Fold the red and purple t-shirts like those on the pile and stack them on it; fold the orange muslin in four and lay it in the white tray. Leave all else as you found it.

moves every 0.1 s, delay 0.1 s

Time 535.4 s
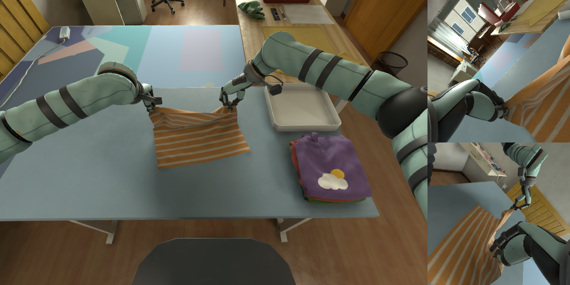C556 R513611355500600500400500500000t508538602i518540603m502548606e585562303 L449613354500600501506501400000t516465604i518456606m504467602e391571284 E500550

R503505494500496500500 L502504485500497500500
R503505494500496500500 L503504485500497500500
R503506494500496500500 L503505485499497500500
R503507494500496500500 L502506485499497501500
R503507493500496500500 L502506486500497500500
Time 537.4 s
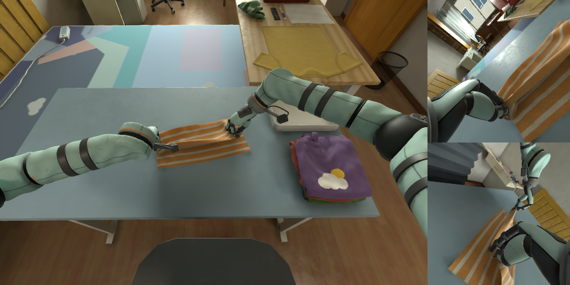C556 R519631343500600500403500478000t508538602i518540603m502548606e588573298 L454631330500600500523500403000t516465604i518456606m504467602e391584276 E500550

L500498499
hold
L500499499
R500500498 L501500498
R501502497500499500500 L501502496
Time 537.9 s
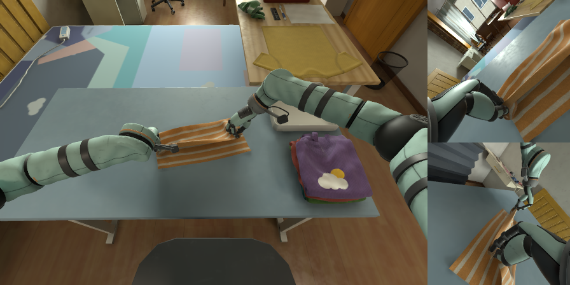C556 R519631343500600500403500478000t508538602i518540603m502548606e588573298 L454632330500600500524500403000t516465604i518456606m504467602e391585276 E500550

R501505496 L501504495
R501506495 L501505494500499500500
R501508495501499500500 L501507493
R502510495 L502509494
R502510495 L502509496
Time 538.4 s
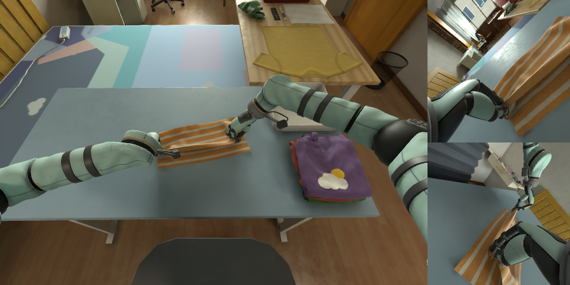C556 R520636341500600500403500476000t508538602i518540603m502548606e589576297 L455636327500600500524500403000t516465604i518456606m504467602e392587274 E500550

R501510497 L501509497500499500500
R500510498 L500509497
R500508498 L500507498
R501505498 L500505499
R501503499 L500503499
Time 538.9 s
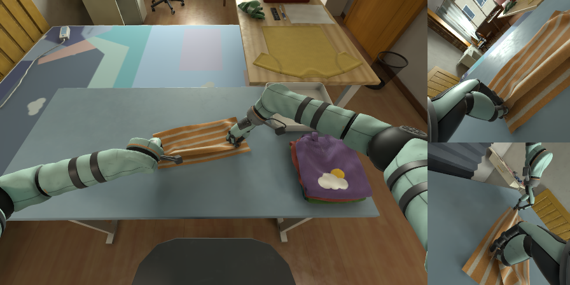C556 R520641340500600500403500476000t508538602i518540603m502548606e588579296 L455641327500600500525500403000t516465604i518456606m504467602e393590273 E500550

R500501499
hold
hold
R501498499t508522489 Lt501473486i497523488m500503498
R502498499t507512495i499497498m502495497 L500498498t499484492i498513494m500495501
R502498499t505491501i500513501m501508499 L501498497t497505499i500494499m499481503
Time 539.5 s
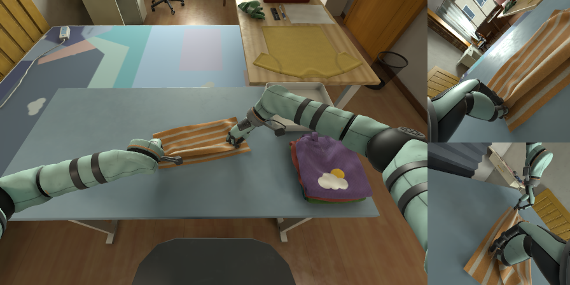C556 R520642341500600500403500476000t508538602i518540603m502548606e588579295 L455641327500600500525500403000t516465604i518456606m504467602e393590273 E500550

R502498500t505476503i500519502m501514500 Lt497521501i501483501m499472504
R502498500t505473503i500523502m501513500 L500498498t497525501i503481499m499467505
R502497499t502478501i499518501m501512500 L500497498t498522501i502482499m500478502
R502497499t500491500i499509500 L501497497t499510500i500491499m500491500
R502498499 Lt500502500m500498499
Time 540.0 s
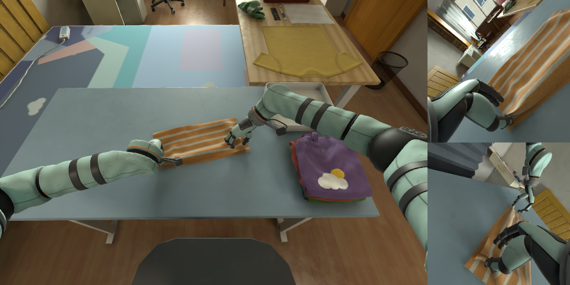C556 R521641341500600500403500476038t513513604i518565606m503564605e588579295 L455641326500600500525500403039t513487605i518435605m503434606e393590272 E500550

R502498499m500501500 L501498498
R502498500t500501500 L500498498i500501500
hold
hold
hold
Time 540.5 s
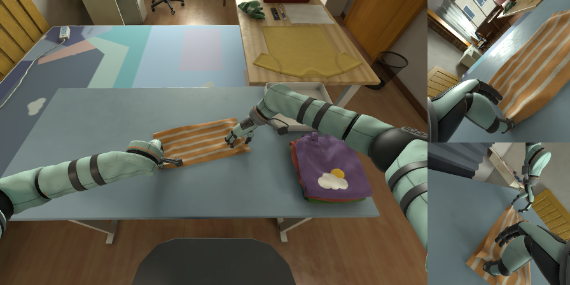C556 R522641341500600500403500476040t513513604i518566605m503566605e589578295 L455641325500600500525500403041t513487605i518434605m503434605e392590272 E500550

R500492498500501500500t500498500i500502500m500502500 L500493499500501500500t500502500i500498500m500498500
R499486498500502500500 L499487499500503500500
R498480498500504500500i500501500 L498481499500504501500
R497477498500505500500 L498478500500506500500
R496482497500508501500 L497482502500509500500
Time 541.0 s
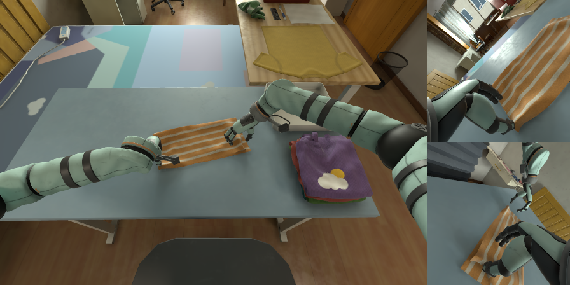C556 R521634341500600501402500481044t513511604i518568605m503568605e592575296 L455634325500600500519500402044t513489605i518433605m503432605e390586273 E500550

R493488496500511501500 L496488503500512500500
R491491496499513500500 L496492504500515500500e488481499
R489492496499513500500 L496493505500516500500e488481499
R487493495500513500500 L495493507500515500500e490483498
R485494494500513500500 L495494508500515500500e491485498
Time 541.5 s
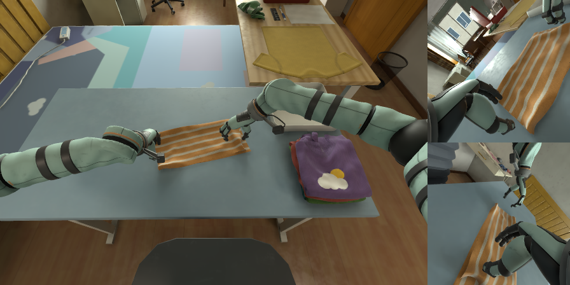C556 R516629339500600500400500505044t513511604i518567605m503568605e594572295 L452630329499600500492500400044t513489605i518433605m503432605e384577272 E500550

R483494494501513501500e497492505 L495494509500515500500
R482495494501513501500e496493505 L495495509500515499500
R482495494500513500500 L495495511500515499500
R481495493500513500500 L495495511500515500500
R480496493500513500500 L495496510500515500500
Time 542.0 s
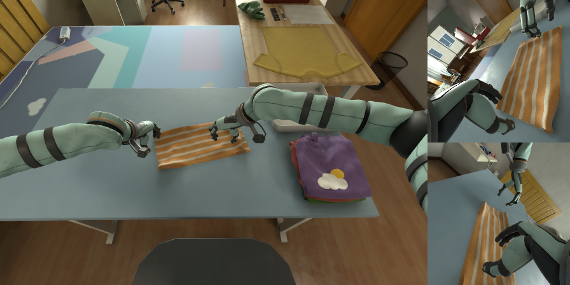C556 R506627336500600500404500529044t513511604i518567605m503568605e592568298 L450628334500600500464500407044t513489605i518433605m503432605e380570272 E500550

R479496493500513500500 L495496511500516500500
R478496492500513500500 L496497511500516500500
R479497493500514500500 L497497510500515500500
R479498493500514500500 L498497509500515500500
R478498493500513501500 L498497508501515500500
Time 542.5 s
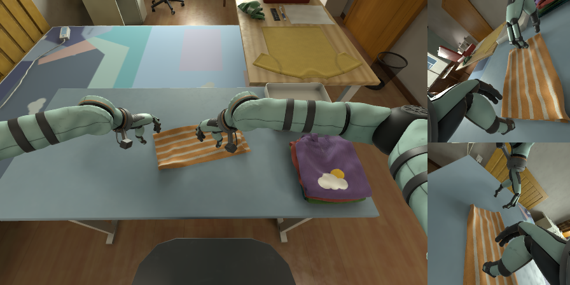C556 R494627333501600500415501553044t513511604i518567605m503568605e584570301 L447627341500600500438500421044t513489605i518433605m503432605e380564274 E500550

R479498493501513501500 L499498507501515500500
R479498493501514500500 L500498506500514500500
R479498493500515500500 L501498505500513500500
R479499493500515500500 L501499505500513500500
R478500492501515500500 L502499505500513500500
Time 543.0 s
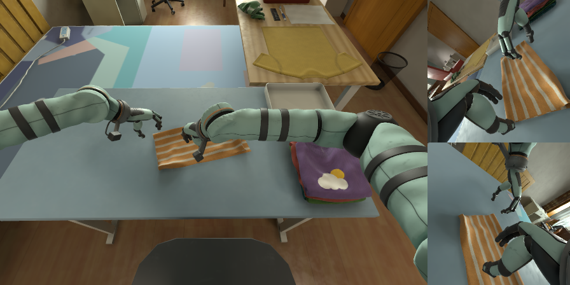C556 R482626330500600500432500573044t513511604i518567605m503568605e571575302 L447627345500600500420500440044t513489605i518433605m503432605e383564277 E500550

R477500493501515501500 L502500504500512500500
R477501493500515501500 L502500504500512500500
R477502492500516500500 L502501503500512500500
R476502492501516500500 L503501503501511501500
R476502493501515500500 L503501503501511501500
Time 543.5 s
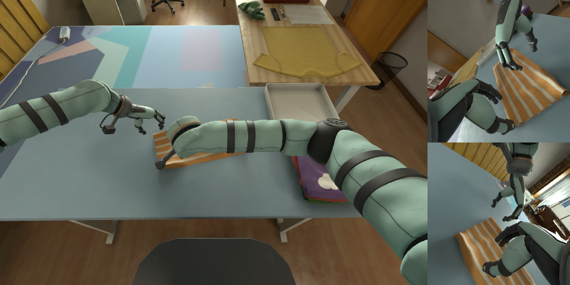C556 R468628326500600500456500590044t513511604i518567605m503568605e554581301 L448628347500600500408500460044t513489605i518433605m503432605e386567281 E500550

R478502493500513500500e467503494 L504502503500511500500
R481502494500511500500e470501494 L503502502500509500500
R485502495501509500500e477502494 L503501501500507500500
R490500496501506500500 L503499500500505500500
R495499497500503500500
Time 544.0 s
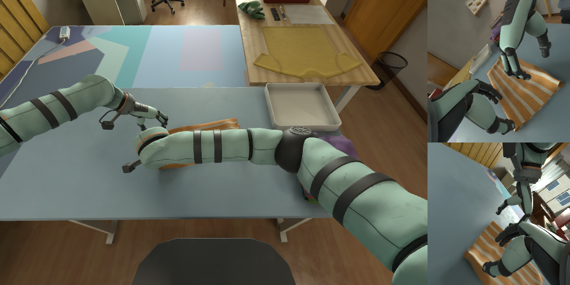C556 R459630323500600500475500597044t513511604i518567605m503568605e540582297 L449630348500600500403500475044t513489605i518433605m503432605e390570284 E500550

hold
L501499499
hold
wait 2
R501500499 L500500499
R502502498 L500502498
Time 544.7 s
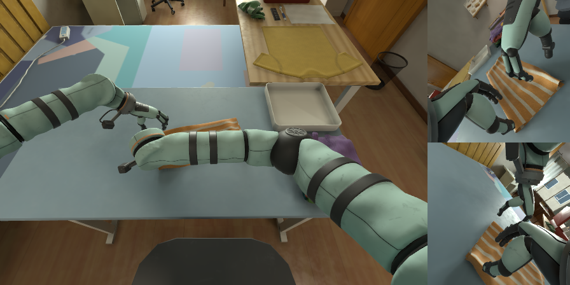C556 R458630323500600500476500597044t513511604i518567605m503568605e539582297 L449630349500600500403500475044t513489605i518433605m503432605e391570284 E500550

R502504498501500501500 L501504497500499500500
R502506498 L501506497
R501508498 L501508497501499500500
R501510497 L500509497501499500500
R502510498501500500500 L500509497500498499500
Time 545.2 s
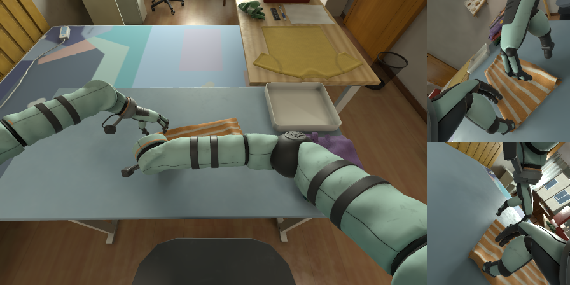C556 R459635323500600501476499597044t513511604i518567605m503568605e540584296 L449635348500600501404501473044t513489605i518433605m503432605e390572282 E500550

R502509498 L501509498
R501509498 L501510498
R501510499 L501510499
R501510499 L501510499501499500500
R501509499 L501510499
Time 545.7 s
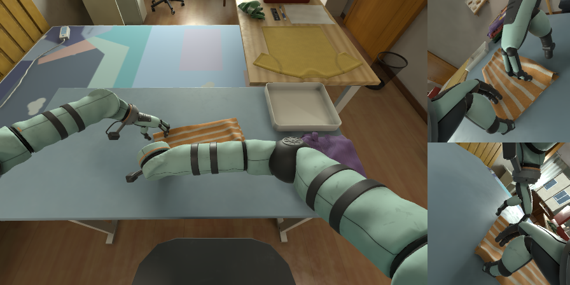C556 R459641322500600501475499597044t513511604i518567605m503568605e539587294 L449641347502600501404502472044t513489605i518433605m503432605e392576282 E500550

R501509499 L501508499
R501507499 L501507499
R501505499 L501505499
R501503499 L501502499
R501501499 L501501499
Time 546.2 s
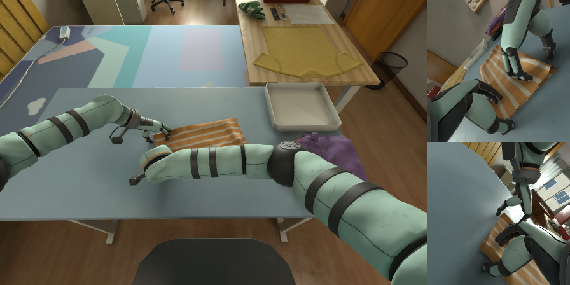C556 R459645323499600502476498597044t513511604i518568605m503568605e539588293 L449645348502600501404502471044t513489605i518433605m503432605e393579282 E500550

hold
R501501499500500500500
hold
Rt500503500i500497500m500497500 Lt500497500i500503500m500503500
R500501501t500505500i500495500m500495500 L501501499t500494500i500505500m500505500
R500501502 L502501500i500505500
R500502502i500495500m500495500e498496502 L503501500i500505500m500505500
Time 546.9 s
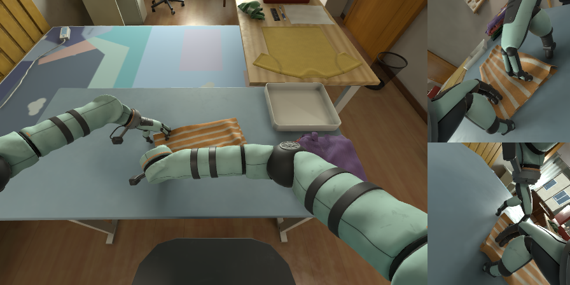C556 R458645323499600502476498597040t512512604i518566605m503565605e538588294 L449645348501600501404502471041t512489605i518435605m503435605e393579283 E500550

R501502502t500505500i500495500m500495500e498496502 L504502500i500505500m500505500
R501502503i500495500m500495500e499499500 L504502500t500495500i500505500m500505500
R501502503i500495500m500495500 L503502500i500505500m500505500
R501502503t501505500i500495500m500495500 L503502500t501494500i500505500m500505500
R501502503t501505500i500495500m500495500 L503502500t501493500i500506500m500505500
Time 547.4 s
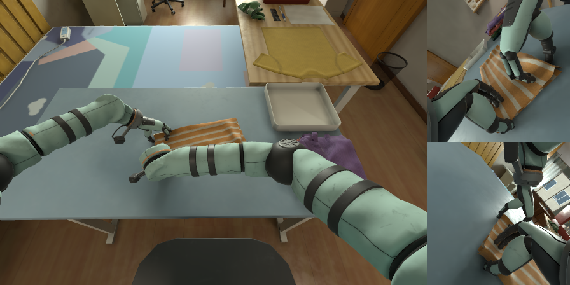C556 R458645325499600502475498597033t512514605i518560605m503559605e538587295 L450645349501600501404502471033t512487605i518441605m503442605e394579283 E500550

R501502502t500506500i500495500m500495500 Li500506500m500505500
Rt500506500i500495500m500495500 Lt500492499i500506500m500505500
Rt500507500i500495500m500495500 Lt500492499i500506499m500505500
Rt500507500i500495500m500495500 Lt500492499i500507499m500505500
Rt500508500i500494500m500495500 Lt500494500i500506500m500505500
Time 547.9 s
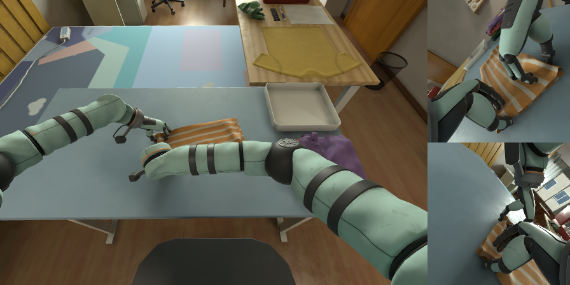C556 R458645325499600502475498597023t512517605i518555606m503552605e537587294 L451645349502600501404502471019t513480604i518448605m503449605e394579283 E500550

Rt500508500i500494500m500495500 Lm500505500
Rt500509499i500493499m500494499 Lt500495500i500505500m500505500
Rt500509499i500498499m500494500 Lt500494500i500506500m500505500
Rt500508499m500495500 Lt500494500i500506499m500505500
Rt501507499m500495500 Lt500494500i500507499m500505500
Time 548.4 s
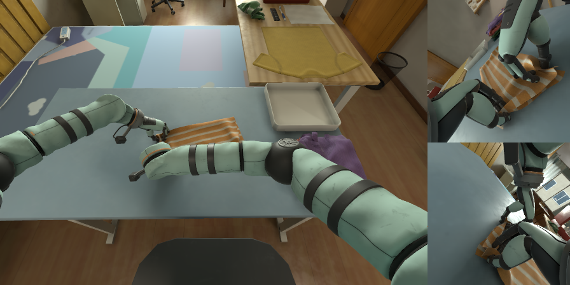C556 R458645326499600502475498597010t512526605i518552606m503545606e537587294 L451645349502600501404502471006t513474605i518455606m503456605e394579283 E500550

Rt501507500m500499500 Lt500493500i500506498m500505500
Rt501507500 Lt500492500m500501500
Rt501507499 Lt501489497i499505498m500504498
Rt501509499 Lt502477491i498513494m501509496
Rt501509499 Lt504467484i497520489m501513493
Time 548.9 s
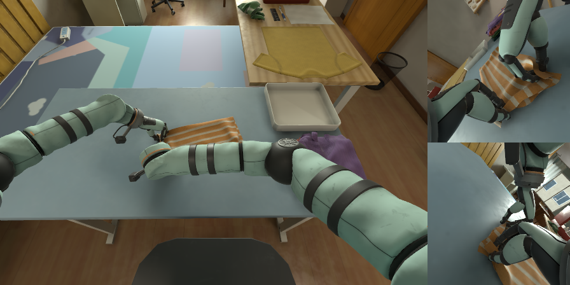C556 R458645326499600502475498597005t512531606i518551605m503545606e537587295 L451644349502600501404502471001t513472606i518459605m503458606e394579284 E500550

Rt502513496i500494498m500495498 Lt504465483i497521489
Rt503524489i499486495m501490495
Rt505533482i499480491m501487493
Rt504531483
Ri500484493
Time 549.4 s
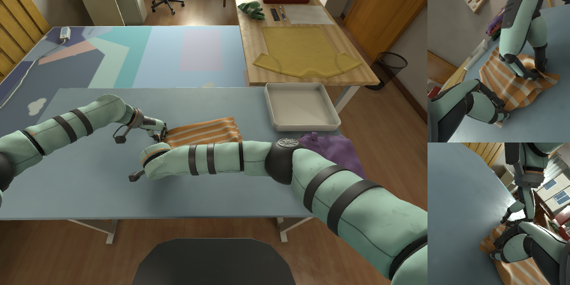C556 R458645326499600502475498597000t513534605i515547604m504543605e537587295 L451645349502600501404502471000t513472606i518460605m504460606e394579284 E500550

hold
Rt504530484
R501500500 L500501499
R501497500 L500498499
R501493500 L500493499499500501500e499493503
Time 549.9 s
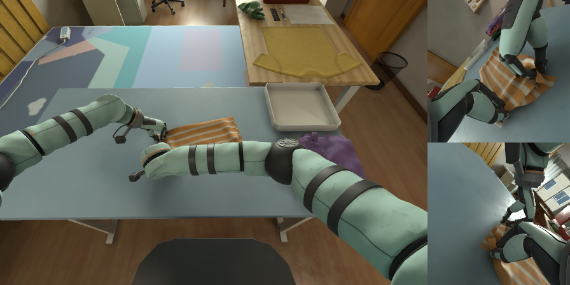C556 R458645325500600502475498597000t514535605i514547604m504542605e537587294 L451644348502600501404502471000t513472606i518460605m504460606e394579283 E500550

R501487500499499500500m500490495 L501488499m500512493e497489503
R501483499499498500500 L502483498500499501500
R502481498 L501481497500498501500
R501480499500498500500 L501480498500498501500
R501481500500497500500 L501481498500498500500
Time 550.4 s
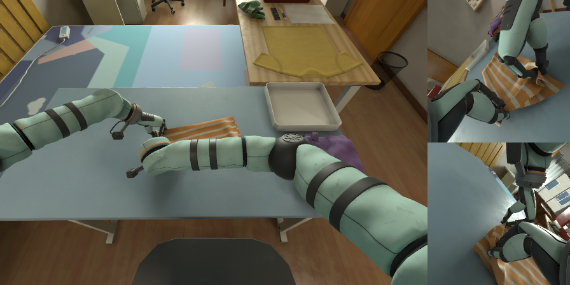C556 R458637325499600500473499596000t519535605i515544604m505539603e539584296 L451637348500600501405500469000t513472606i518461605m504460606e391572283 E500550

R503482500500497499500m499494497 L501481498500497500500
R502481498500497500500 L500481498500497500500
R503480498500497500500e504490506 L501481497500497500500
R504481498500497500500e504489506 L501481497500497500500
R503481497500497500500t495522487 L501481497499497500500
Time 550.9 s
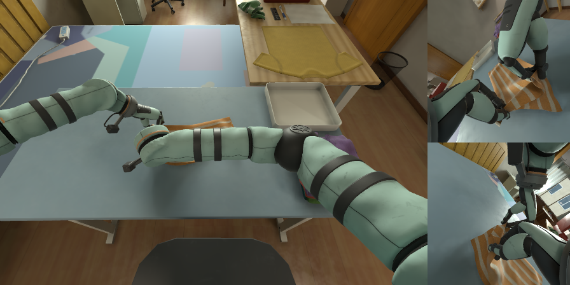C556 R459628325500600500468500595000t522543602i514546604m504534601e542579299 L451628347500600501407500464000t513472606i518461605m504460606e388566282 E500550

R504481498500497500500 L501481497499497500500
R504483498 L501482497500498500500
R503484498500498500500t495520488 L501484497500498500500
R503487498500498500500 L501487497500498500500
R503491499 L501490498
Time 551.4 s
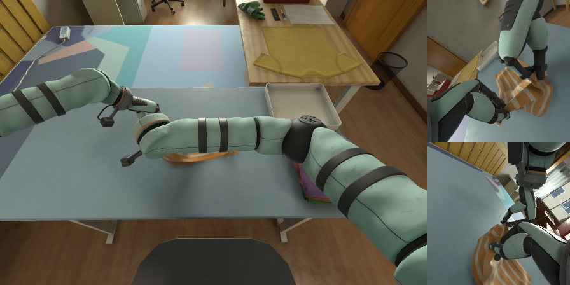C556 R460619324500600500463499593000t522544602i514547604m504533600e545576301 L451619346500600500409500459000t513472606i518461605m504459606e385561281 E500550

R502494498500499500500 L500494499
hold
hold
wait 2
L502498498
R502499499
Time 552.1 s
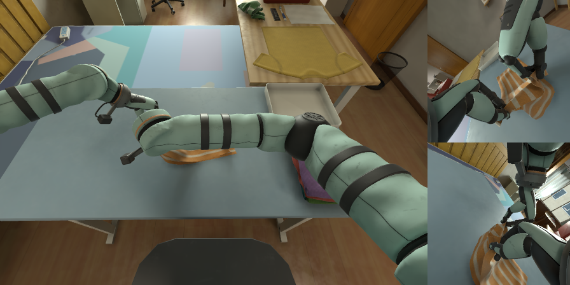C556 R461617324500600500462500593000t522544602i514547604m504533600e545576302 L451617346500600500409500459000t513472606i518461605m504459606e385560281 E500550

L502499499
hold
hold
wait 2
R501500497 L501500497
R501503495 L501502495
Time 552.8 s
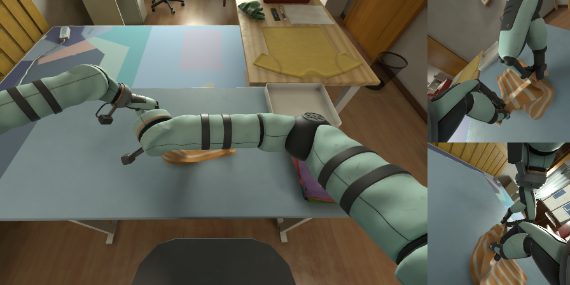C556 R461618324500600500462500593000t522544602i514547604m504533600e545576302 L451618346500600500409500459000t513472606i518461605m504459606e385560281 E500550

R501505493 L501505493
R501507492 L501508492
R500510492500501500500 L501510493
R500511493 L501510494
R501510495 L502510495500501500500
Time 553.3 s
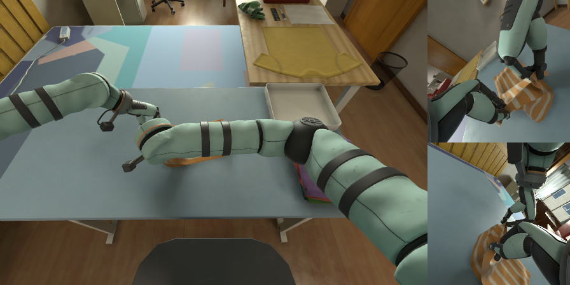C556 R461622321500600500463500593000t522544602i514547604m504533600e545579300 L451622343500600500409500459000t513472606i518460605m504459606e384563280 E500550

R501509497 L502509496
R501508498500501500500 L501508498
R501507499 L501507499500501500500
R501506502 L501506502
R501505506 L501505506
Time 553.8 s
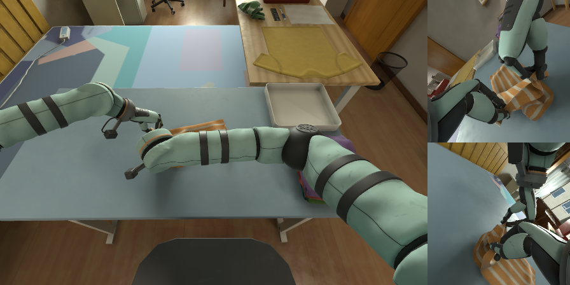C556 R461628320500600500464500593000t522544602i514547604m504533600e545582299 L451628342500600500408500461000t513472606i518460605m504460606e385566280 E500550

R501504510500501500500 L501504510
R501504512 L501504512
R500504512 L501504513501501500500
R500504512e497496502 L501504513
R501504512 L501503511
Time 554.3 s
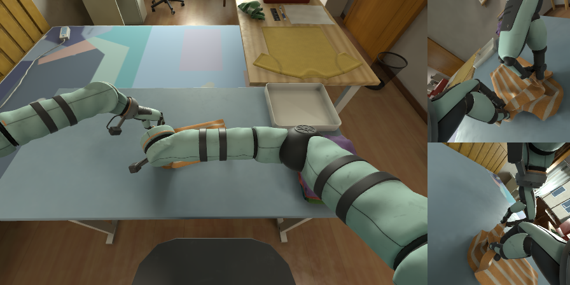C556 R460631326500600500465500594000t522544602i514547604m504533600e543581299 L451631348500600500408500462000t513472606i518460605m504459606e390570283 E500550

R502504511 L502503510
R502504510 L502504510
R502504510 L502504510
R501503509 L501503509
R501502507 L501502508
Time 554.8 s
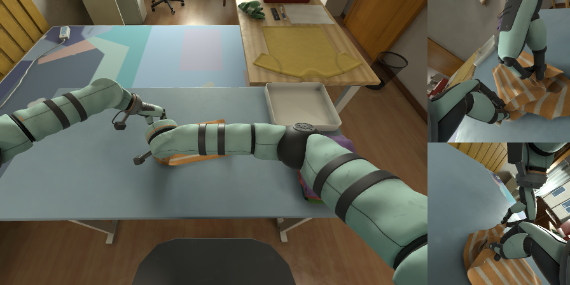C556 R461634333500600500465500594000t522544602i514547604m504533600e543580299 L452634354500600500408500462000t513472606i518460605m504459606e395572287 E500550

R501501505 L501501506
R501501504 L501500503
L501499501
hold
hold
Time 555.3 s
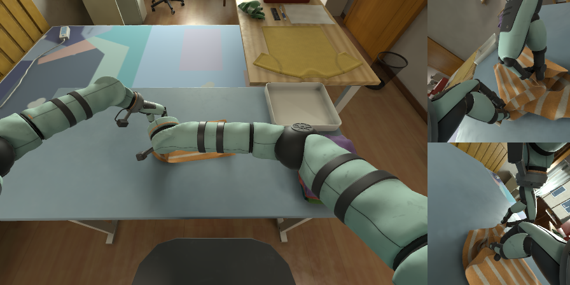C556 R461635335500600500465500594000t522544602i514547604m504533600e542580299 L452635357500600500408500461000t513471606i518460605m504459606e397573288 E500550

R502498499500501500500
R503498499 L502498499 B500501500
R504498499 L504498499 B500503500
R506498499 L506499499 B500505500
R507499499 L507499499 B500507500
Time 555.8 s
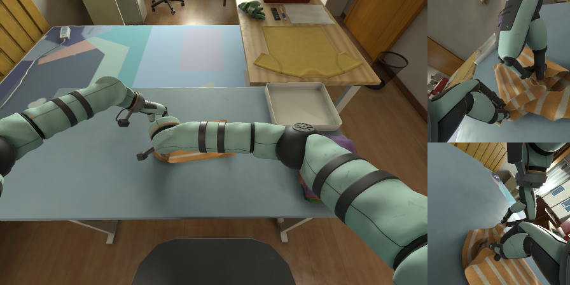C556 R462635335500600500466500594000t522544602i514547604m504533600e543581299 L453635357500600501408500461000t513471606i518460605m504459606e397573288 E500550

R509499498 L509498499 B500509500
R511498498 L511498498 B500511500
R513498499 L512498498 B500512500
R514499499 L514498499 B500513500
R515499499 L515498499e509498507 B500514500
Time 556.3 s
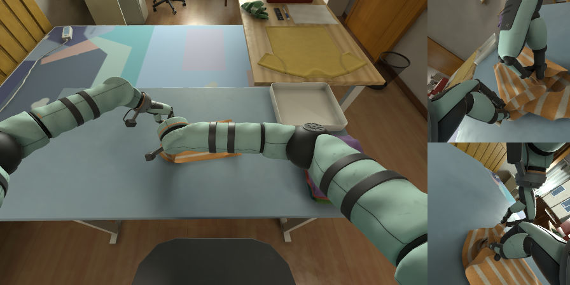C556 R468635335500600500466500594000t522544602i514547604m504533600e550581300 L459635357500600501408500461000t513471606i518460605m504459606e400573290 E500550

R516498499 L516498499 B500515499
R516498499e515497503 L516498499 B500516499
R516499499 L516499498 B500516500
R515499499500499500500 L515498498 B500516500
R515498499 L515497499 B500515500
